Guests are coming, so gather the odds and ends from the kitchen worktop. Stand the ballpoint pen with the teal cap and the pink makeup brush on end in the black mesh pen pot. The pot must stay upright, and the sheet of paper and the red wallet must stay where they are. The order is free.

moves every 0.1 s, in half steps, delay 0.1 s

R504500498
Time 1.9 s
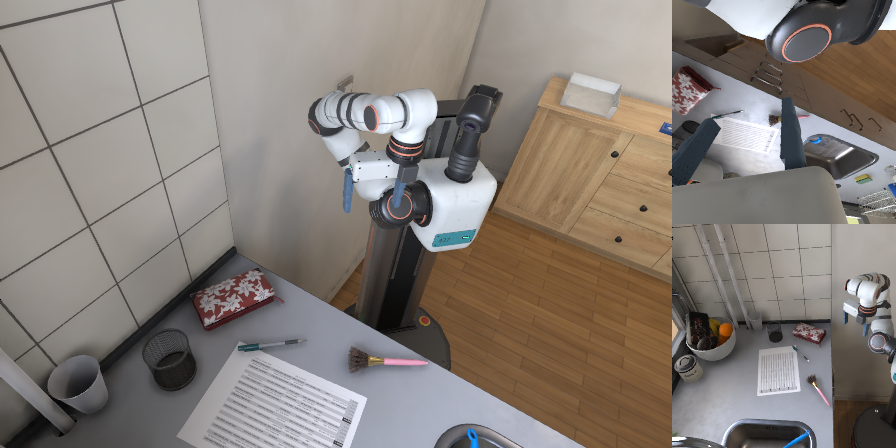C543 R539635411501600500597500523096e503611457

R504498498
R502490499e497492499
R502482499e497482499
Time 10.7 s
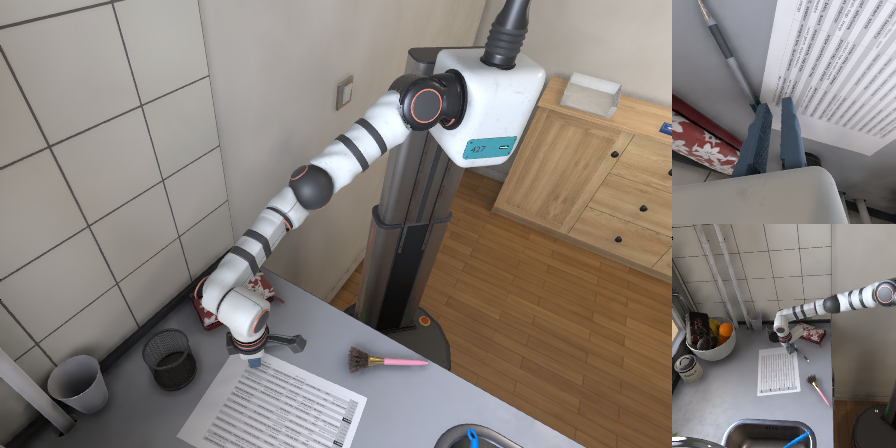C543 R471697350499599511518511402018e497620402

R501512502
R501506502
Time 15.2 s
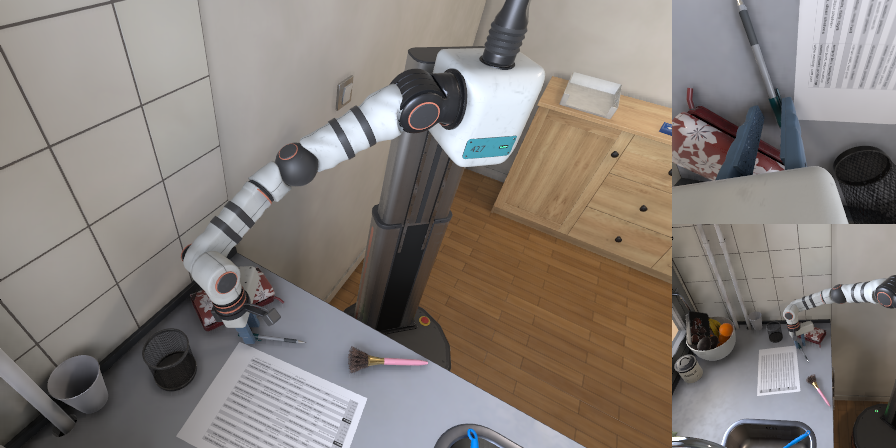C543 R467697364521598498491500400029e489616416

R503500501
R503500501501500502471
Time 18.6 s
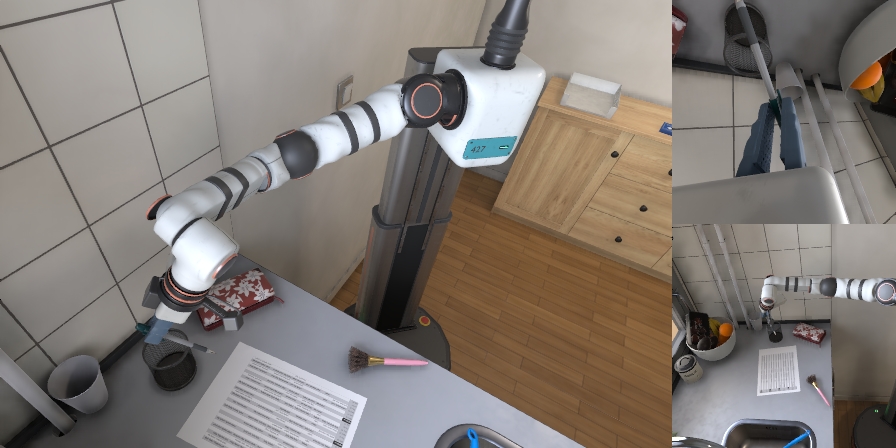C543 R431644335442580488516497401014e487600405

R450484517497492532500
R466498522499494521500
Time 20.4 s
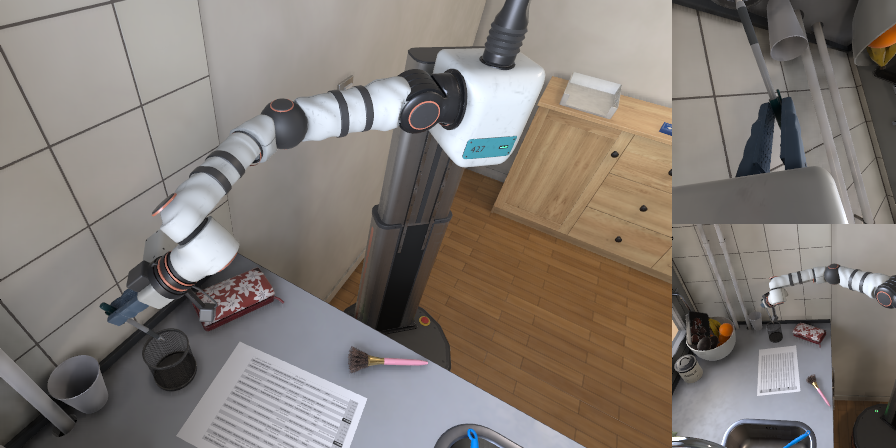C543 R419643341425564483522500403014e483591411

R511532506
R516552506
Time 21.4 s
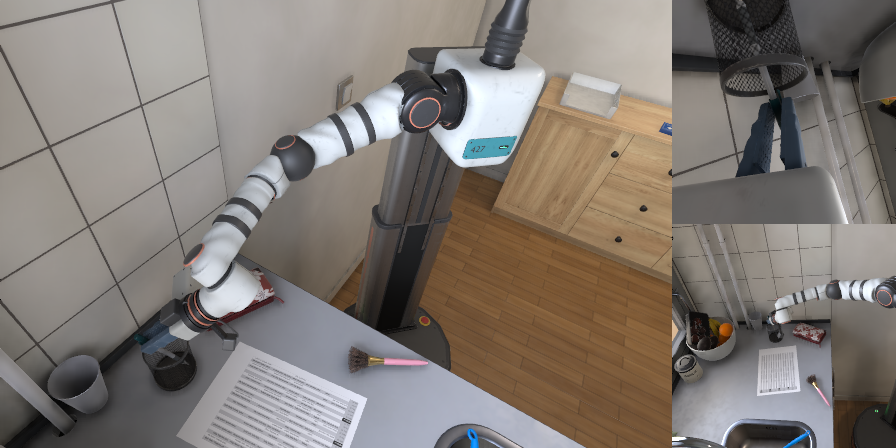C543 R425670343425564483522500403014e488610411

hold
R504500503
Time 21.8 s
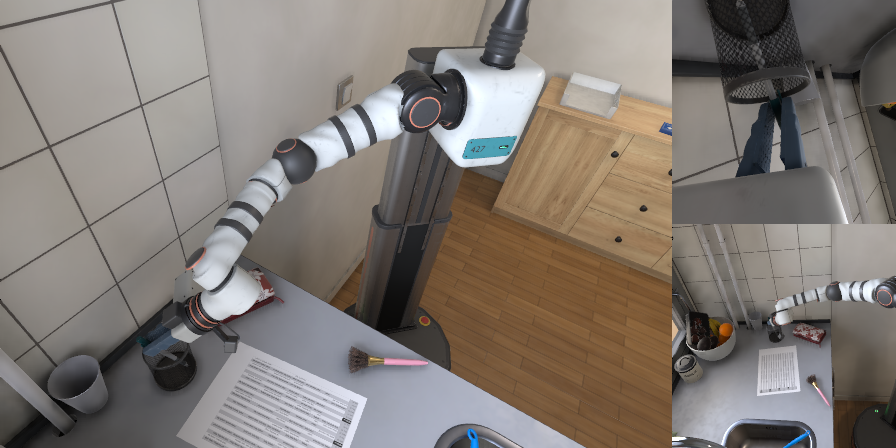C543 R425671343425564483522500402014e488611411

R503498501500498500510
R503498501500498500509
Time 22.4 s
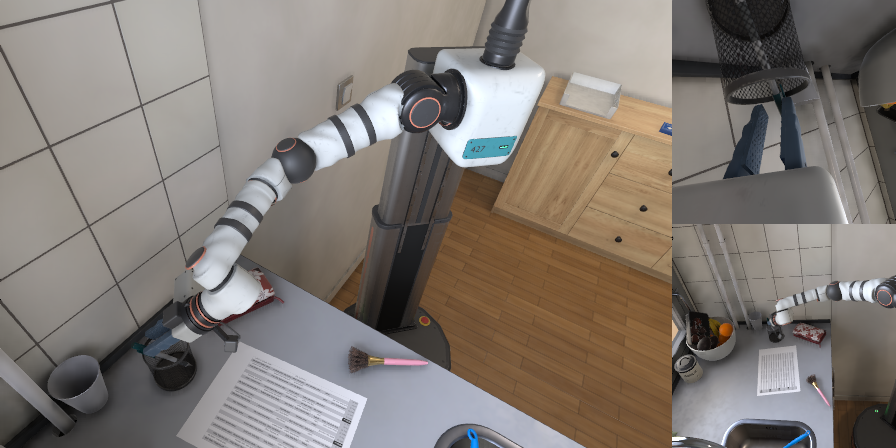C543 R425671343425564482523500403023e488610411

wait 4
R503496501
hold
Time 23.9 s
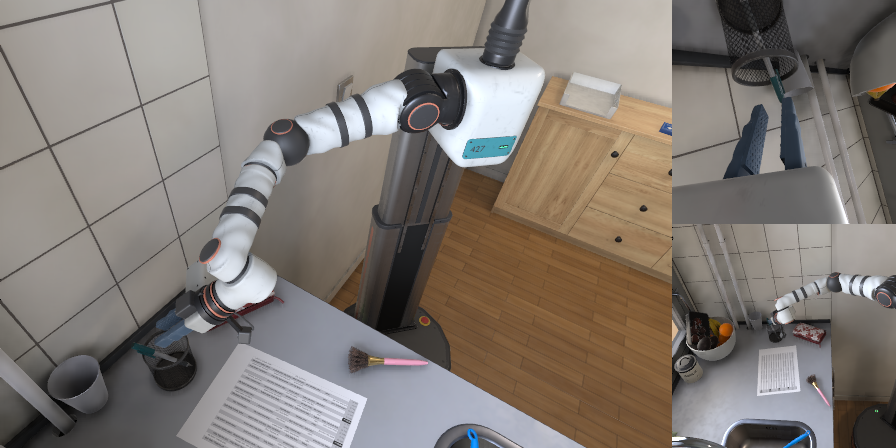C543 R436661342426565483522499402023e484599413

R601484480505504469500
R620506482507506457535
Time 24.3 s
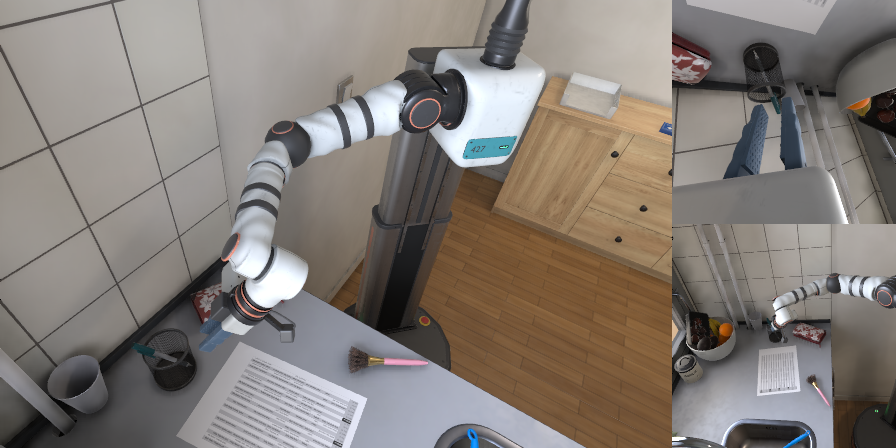C543 R460661338447584489518498402038e486604410

R633530496506506446500
R633532497508504446500
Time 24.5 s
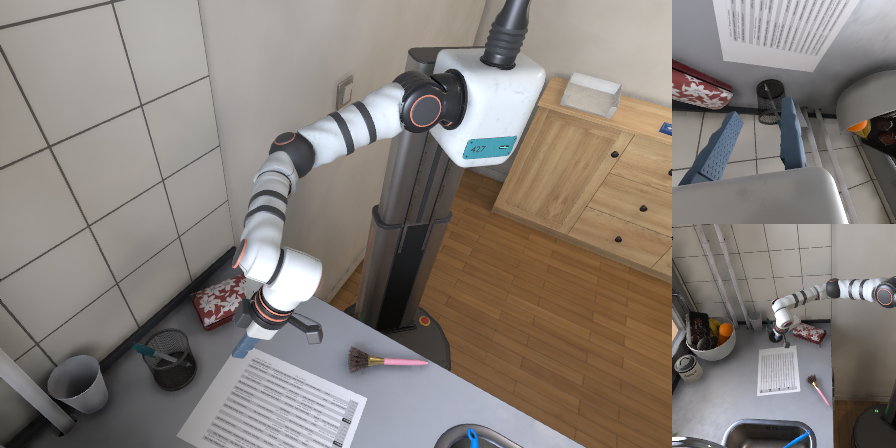C543 R471663338459591491515497401060e487607409

R634532499508506446500
R636532503505506445500
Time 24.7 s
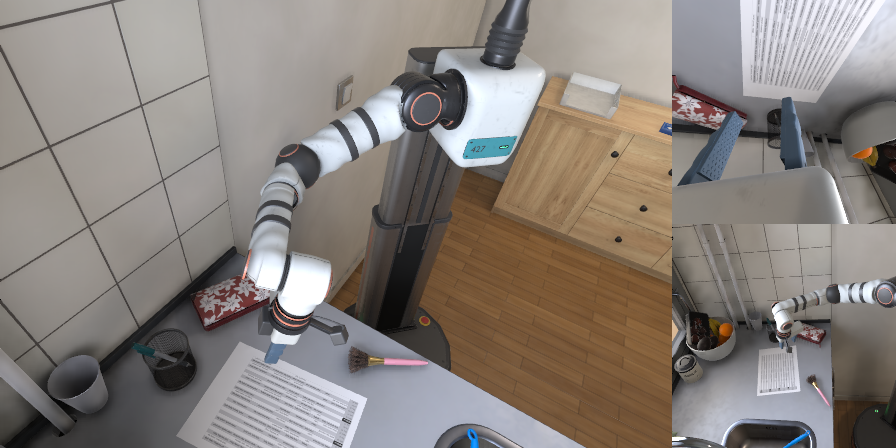C543 R488667337483598495511497401060e491614406

R635534506505506445500
R632534509507506444500
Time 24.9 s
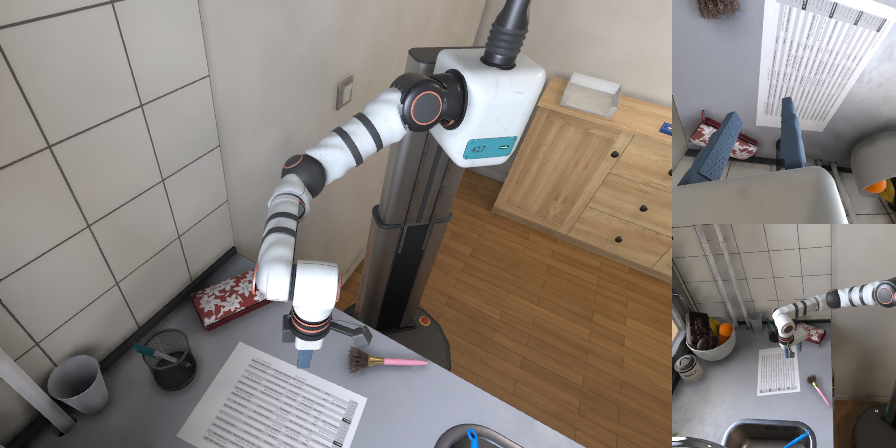C543 R503671338503600497508497400060e494618406

R632536513507506444500
R626536519506506446500
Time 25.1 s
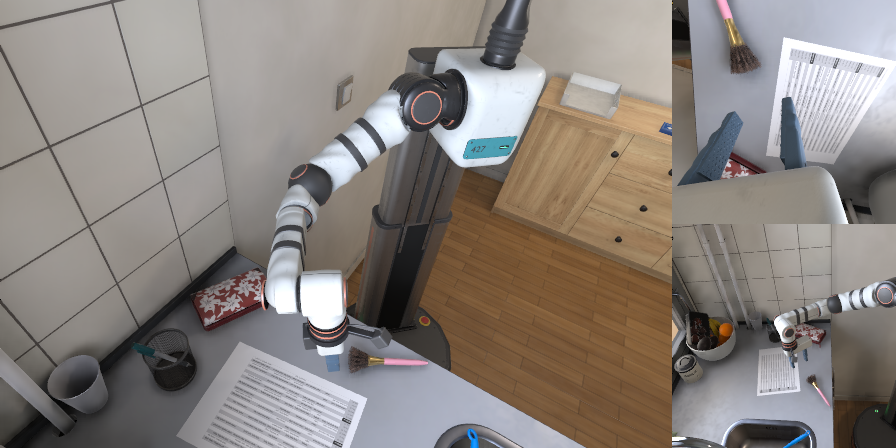C543 R513674339518598499506497400060e496621405

R600532524506504455500
R569526525504504467500
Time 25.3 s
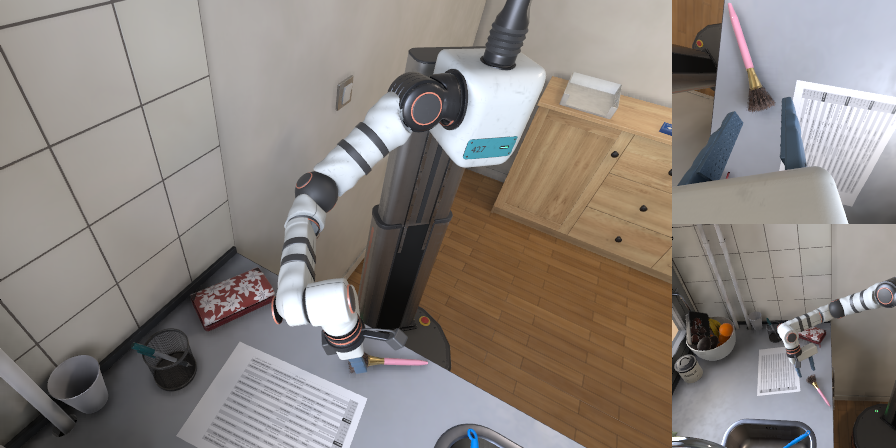C543 R526678341536593500503499400060e499626406

R537518522502502481500
R514508516
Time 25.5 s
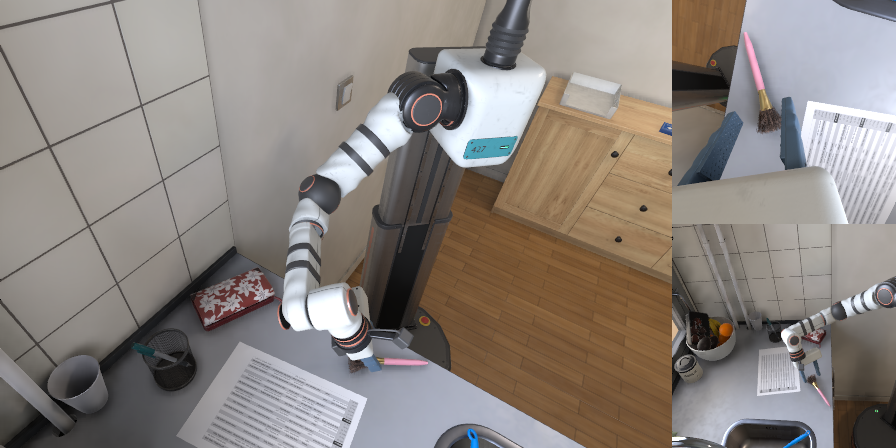C543 R532681344546589501502500400060e501629409

R505502506
hold
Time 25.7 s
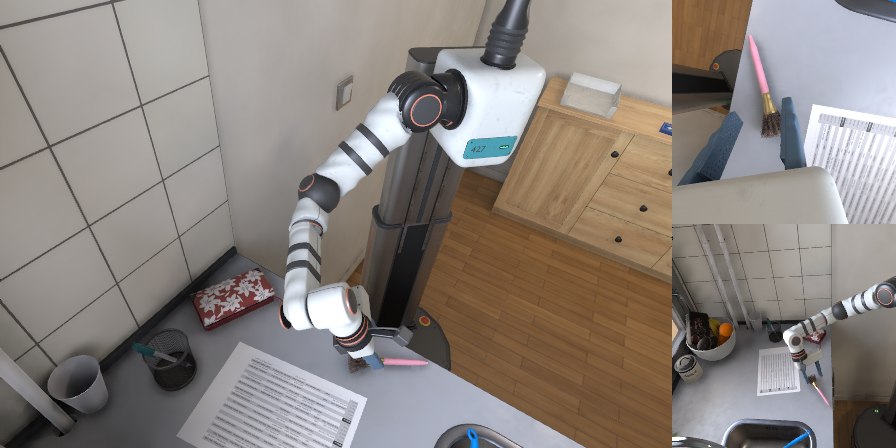C543 R533682344546589501502500400060e500629410

R503500501
hold
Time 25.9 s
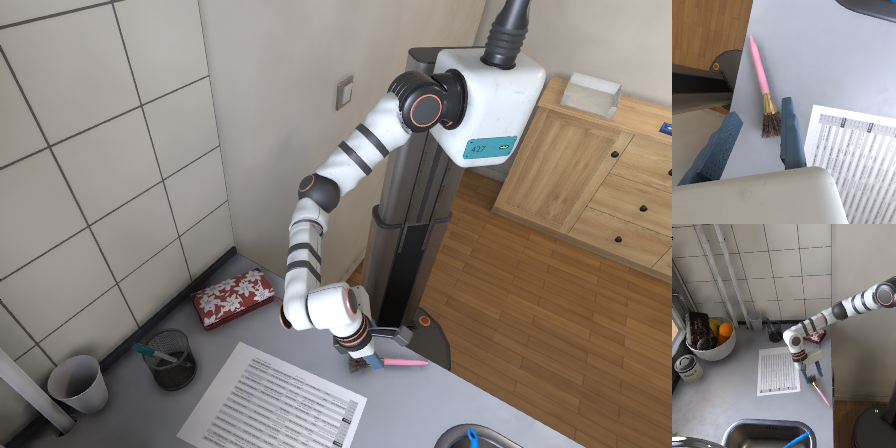C543 R533682344546589501502500400060e501629410

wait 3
R501500502
hold
hold
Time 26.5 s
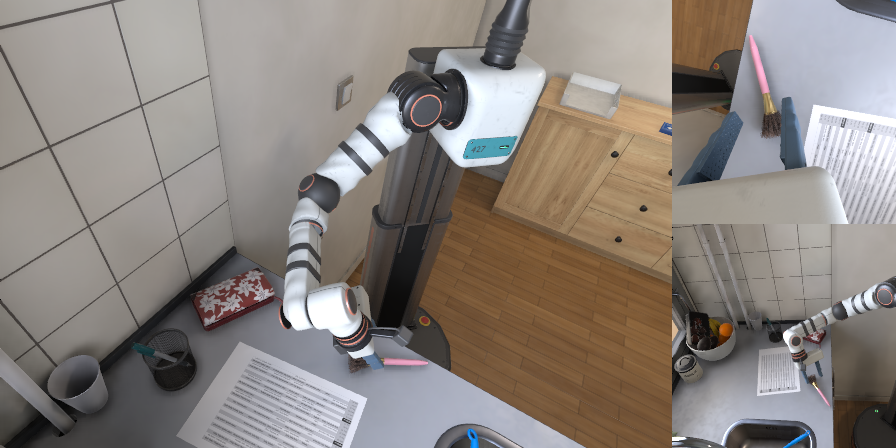C543 R533682344546589501502500400060e500629410

hold
R504512509500500500480
R508528518
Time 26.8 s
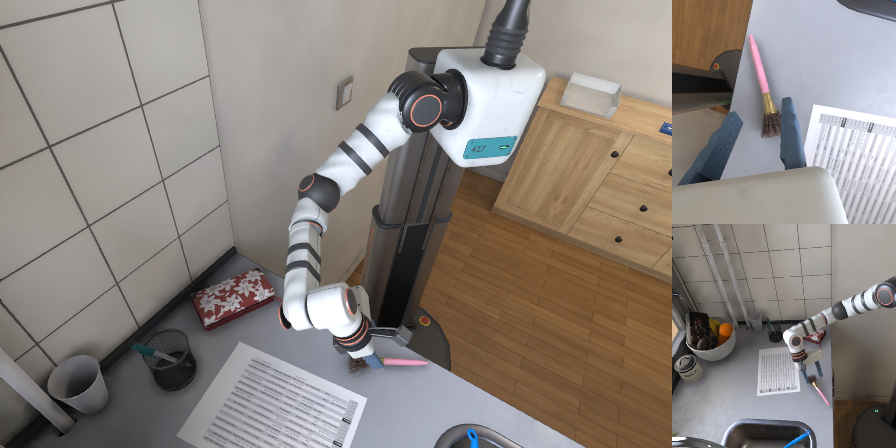C543 R533683345546589501502500400060e500629410

R508542523
R508550523
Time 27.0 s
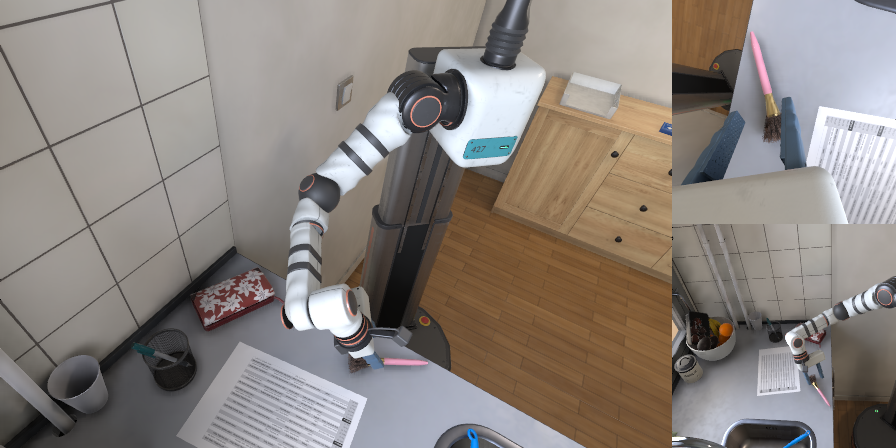C543 R534687347547588501502500400041e501631412

R507546515
R503536507500502500500
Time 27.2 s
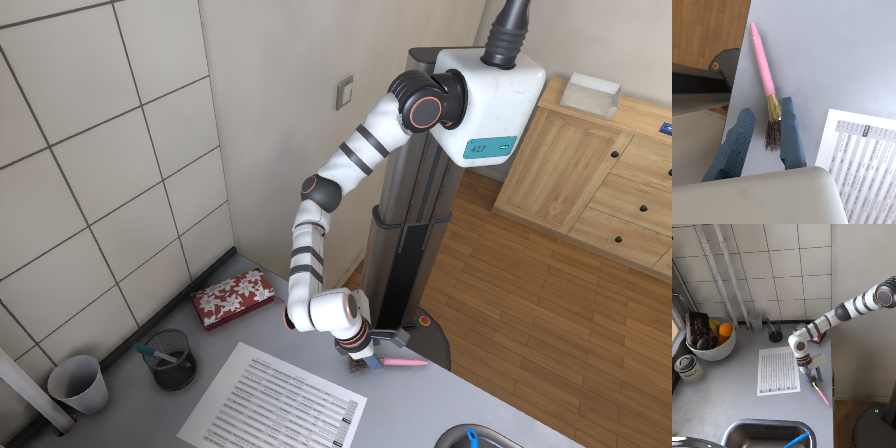C543 R534692349547588501502500400040e502632413

R502524504
R501514502500500500500
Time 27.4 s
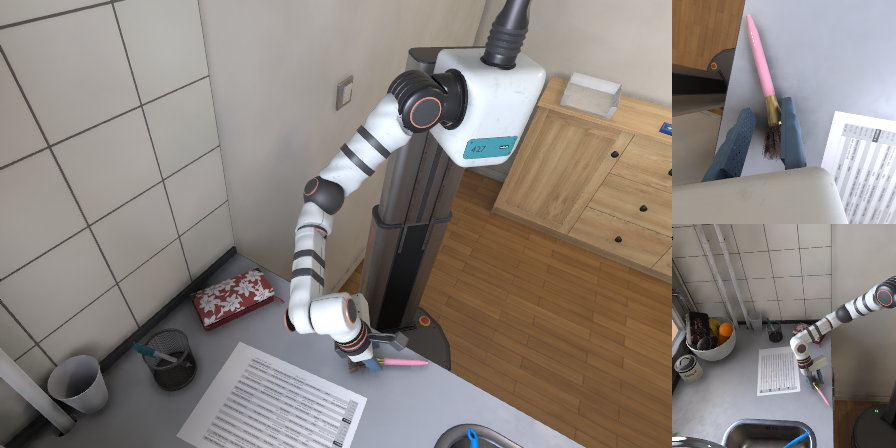C543 R534696350547588501501500400040e504634414

R503506501
hold
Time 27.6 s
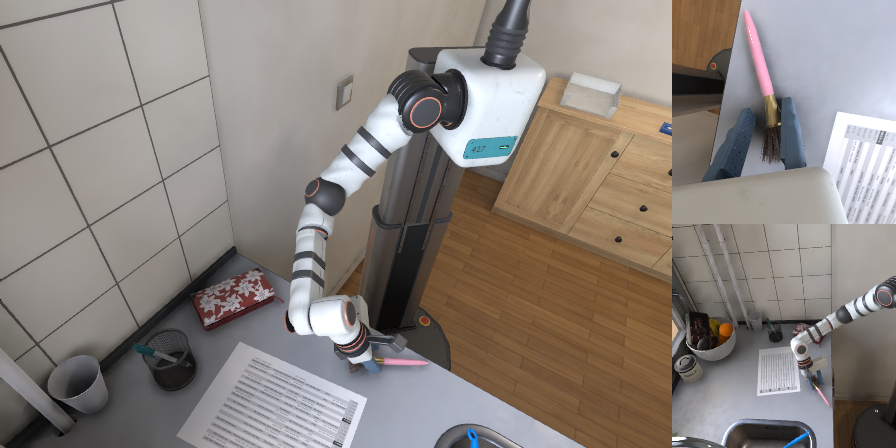C543 R534697350547588501502500400040e504634414

hold
R501500502500500500460
hold
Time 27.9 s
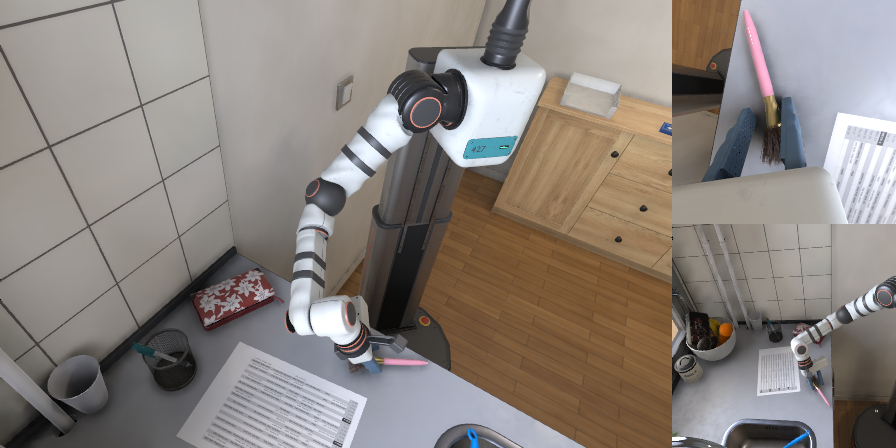C543 R534697350547588501502500400040e504634414

hold
hold
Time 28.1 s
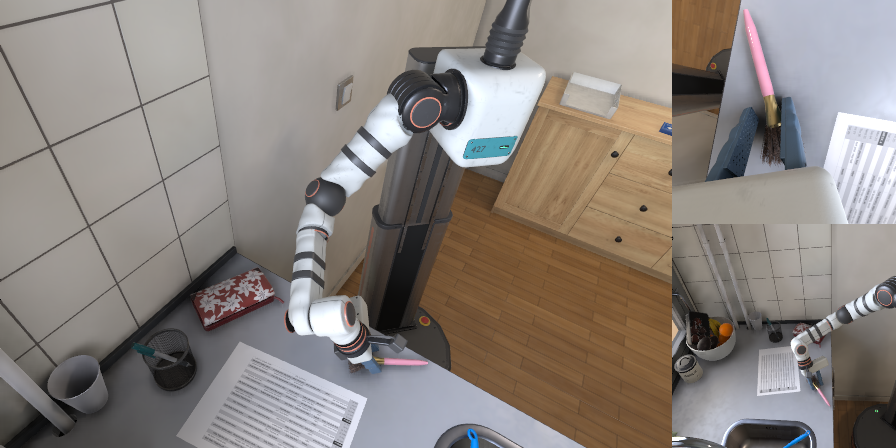C543 R534697350547588501502500400021e504634414

hold
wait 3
R500486500
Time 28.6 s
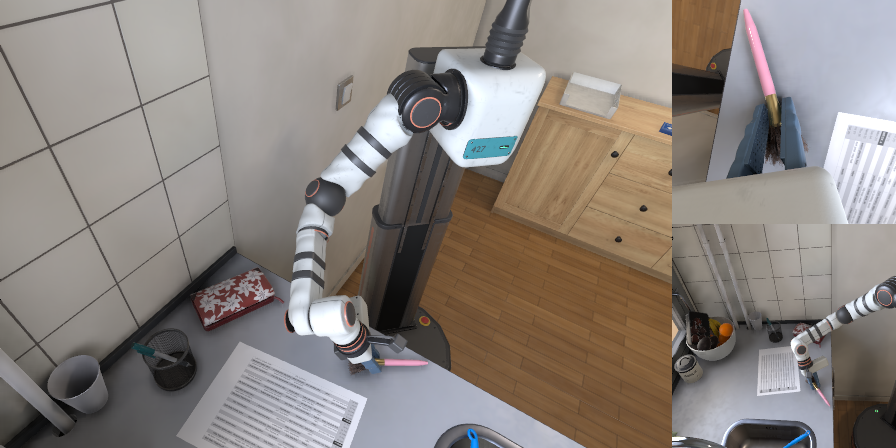C543 R534697350547588501502500400021e504634414

R500472500
R496456502
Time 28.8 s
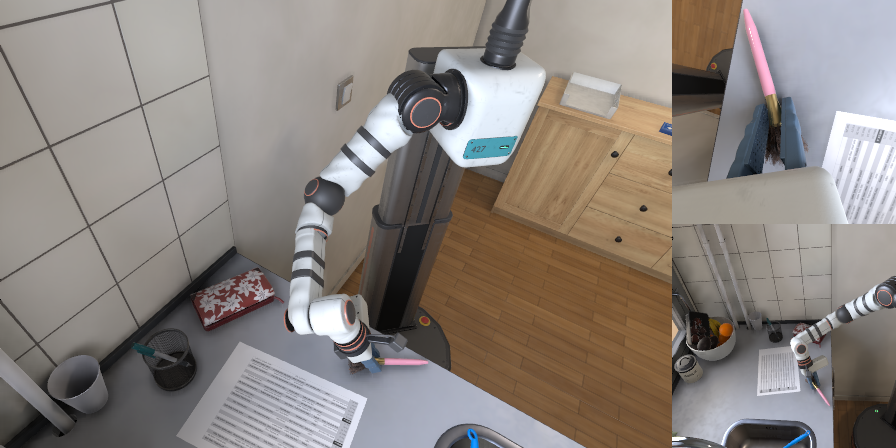C543 R534694349547588501502500400021e503633414

R492444502
R489446501
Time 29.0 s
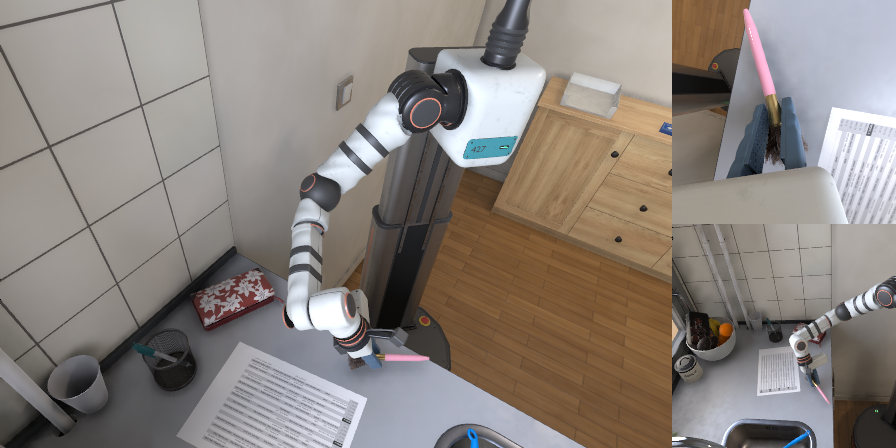C543 R533690350547588501501500400021e501632414

R492458502
R496476500
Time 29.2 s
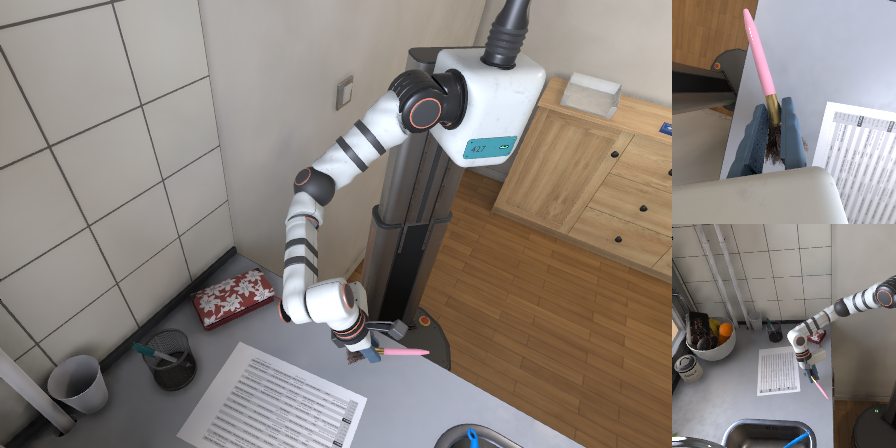C543 R532684350547588501502500400021e498629414

R498488501
hold
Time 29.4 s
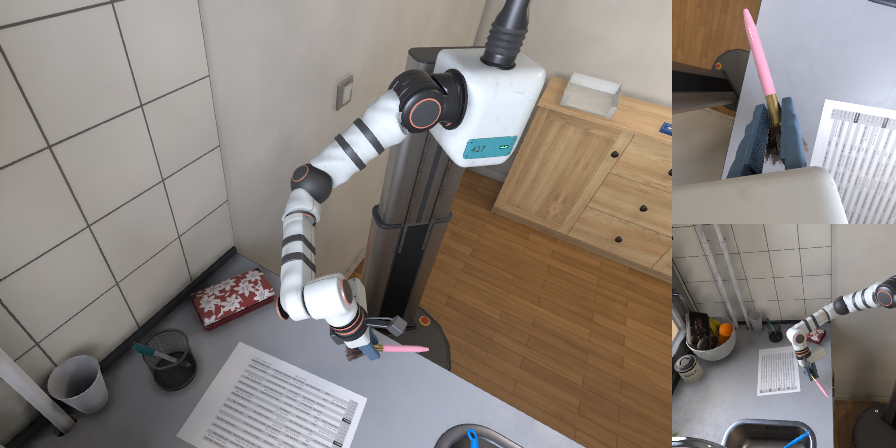C543 R531682350547588501502500400021e496627414

hold
hold
R489478496500500504500
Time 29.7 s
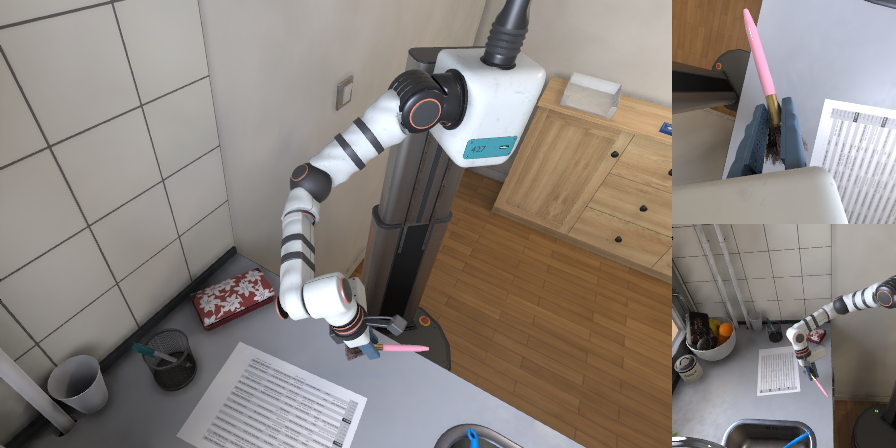C543 R531682350547588501502500400021e496626414

R471456494499498512500
R438444489495496522500
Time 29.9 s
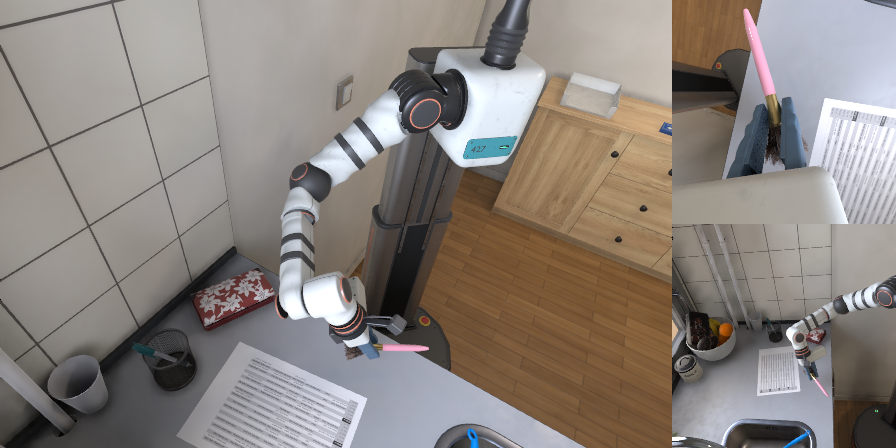C543 R529679349545589501502500400021e494623413

R407444481493496532500
R391448478492496539500
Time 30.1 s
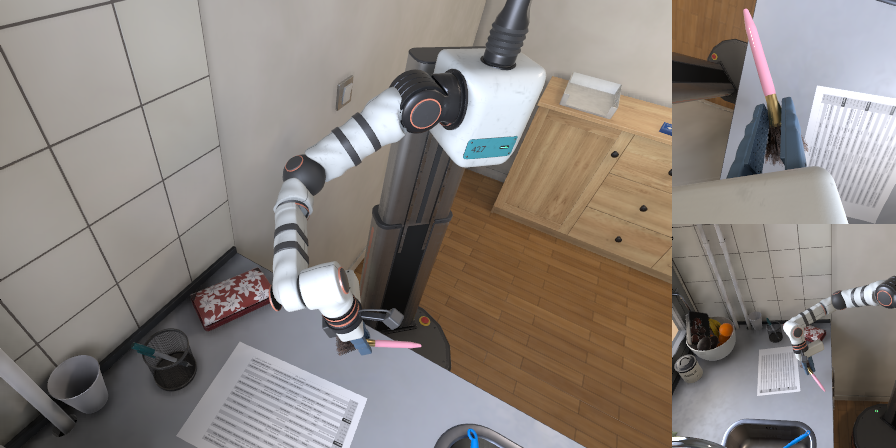C543 R521672348536593499504498400021e489615412

R384452479491496542500
R382454480491496542500
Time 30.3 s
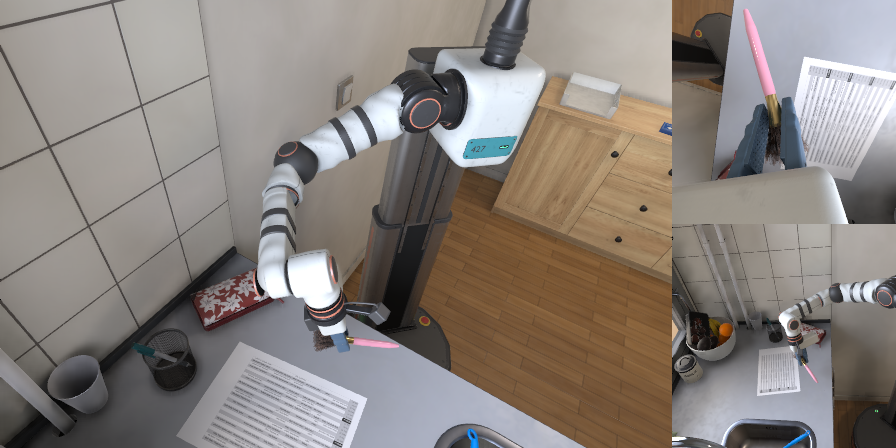C543 R508667345522598497506496400021e486607412

R381456481492496544500
R379456481492496544500
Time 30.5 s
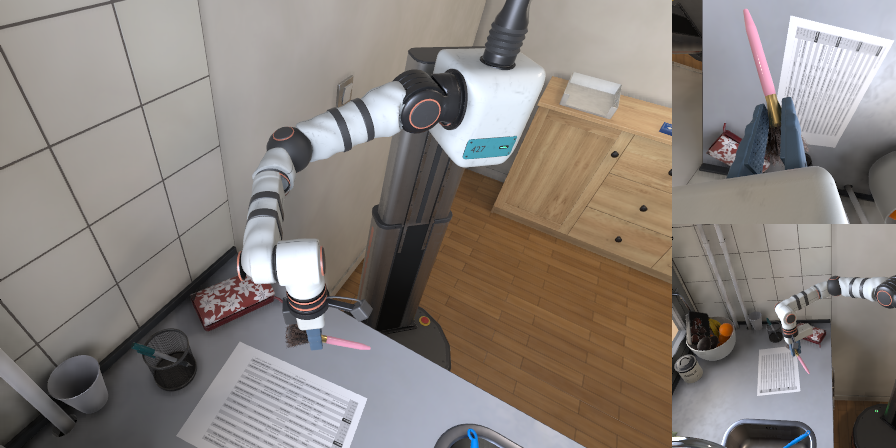C543 R498663343511599495508494400021e485603412

R378456484493498543500
R377456487494498545500
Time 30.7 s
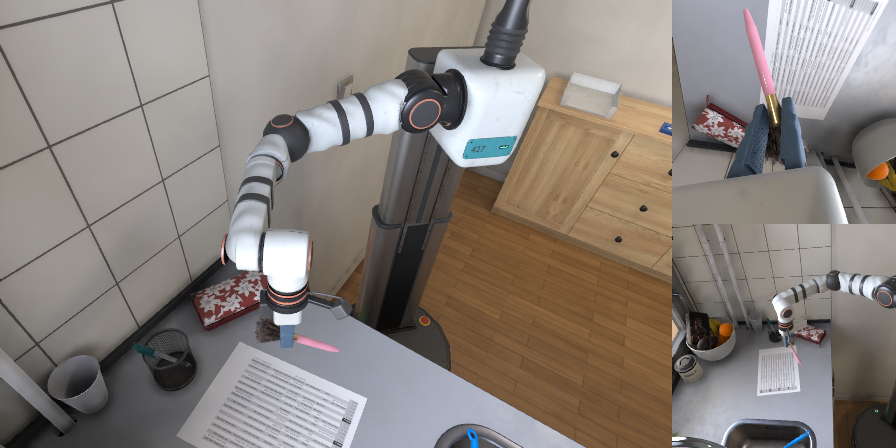C543 R482657341491599491511492401021e484595411

R377456487494496545500
R378454489494496545500
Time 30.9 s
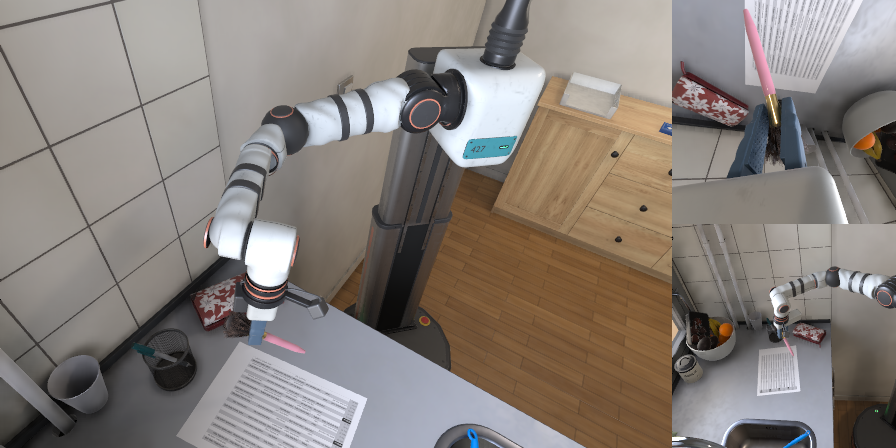C543 R468652339475596489514493401021e484592411

R377456491494496545500
R376458494495498546500
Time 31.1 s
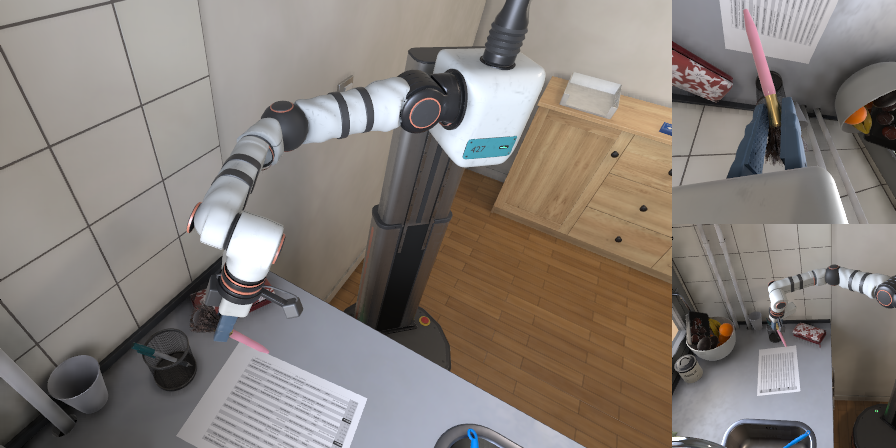C543 R454647338461591487517493402021e483591411

R379462497497498546500
R400476498498498538500
